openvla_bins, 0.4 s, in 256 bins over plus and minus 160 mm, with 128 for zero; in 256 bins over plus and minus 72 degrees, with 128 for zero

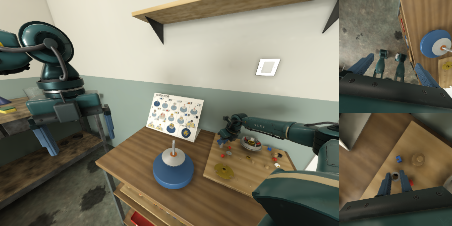R 331 185 713, -11 73 67, 95 -13 30, 23. L -214 70 287, 0 91 42, 87 -21 45, 110. Base. Head -30 25. Camera 517, 0 -91 -42

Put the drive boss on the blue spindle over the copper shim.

108 110 107 128 127 128 29 128 128 128 128 128 128 255 128 128 128 128 128
